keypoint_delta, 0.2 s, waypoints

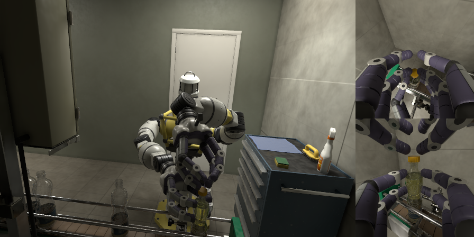R 101 462 569, 44 2 -90, -90 0 -44, 35, tips 29 -32 233, 29 29 233, -29 30 233, -29 -33 233. L 109 341 555, 23 58 -78, -96 0 -28, 12, tips 29 19 234, 29 -19 234, -29 -19 235, -29 20 235. Camera 632, 1 25 97, 100 -6 0

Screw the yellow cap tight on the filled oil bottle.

R500504500486500493513500507t499515495i503477492m503471488r503530489 L500502498504502503495502501i500500500m500500500r500500500
